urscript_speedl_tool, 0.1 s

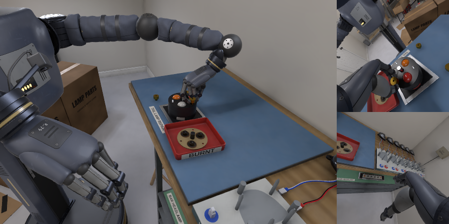R -132 289 196, 0 100 0, 98 0 -18, 96, tips 15 -12 123, 21 106 124, 4 106 125, -13 107 122, -28 104 102. L 94 392 622, 0 100 -1, 98 0 21, 17, tips 15 -30 124, 24 -62 125, 6 -63 125, -10 -43 56, -22 -42 50. Base. Camera 497, 1 59 81, 100 -1 0

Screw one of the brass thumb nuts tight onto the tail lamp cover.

speedl(in_tool([0.000, 0.000, 0.000, 0.00, 0.00, 0.00]), a=5) # right
rq_move(0) # right
set_thumb([0.000, 0.000, 0.000]) # right
set_index([0.000, 0.000, 0.000]) # right
set_middle([0.000, 0.000, 0.000]) # right
set_ring([0.000, 0.000, 0.000]) # right
set_little([0.000, 0.000, 0.000]) # right
speedl(in_tool([-0.002, 0.009, 0.000, 0.02, 0.00, -0.88]), a=5) # left
rq_move(202) # left
set_thumb([0.000, 0.015, 0.000]) # left
set_index([0.003, -0.010, 0.000]) # left
set_middle([0.004, -0.022, 0.001]) # left
set_ring([0.000, 0.000, 0.000]) # left
set_little([0.000, 0.000, 0.000]) # left
set_base([0.000, 0.000, 0.00])
